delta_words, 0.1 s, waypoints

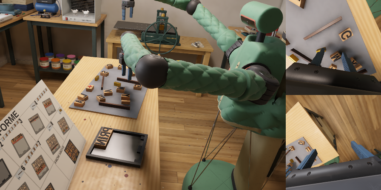R -84 353 1815, 0 100 0, 39 0 92, 110. L -46 564 1242, 0 100 -1, 55 -1 -83, 55. Base. Camera 652, 4 48 88, 100 -8 0

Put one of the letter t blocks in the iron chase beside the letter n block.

R right 0 ccw 1 L right 8 down 1 away 64 cw 1 B500500500
